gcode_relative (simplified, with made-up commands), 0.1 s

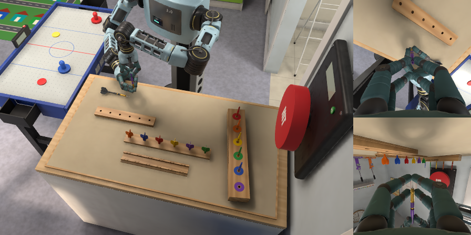R 449 49 110, 33 92 -19, -94 34 0, 0, tips 18 -7 130, 19 6 131, -19 11 132, -19 -10 132. L 441 43 207, 1 -2 -100, 78 -63 2, 0, tips 18 9 130, 19 -8 130, -19 -5 130, -19 6 130. Base. Camera 1072 760 1142, -47 -34 -81, -58 81 0

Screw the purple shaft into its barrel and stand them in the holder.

T2 G91 G1 X0.3 Y0.7 Z-0.2 A0.1 B-0.1 C-2.7 S0.0
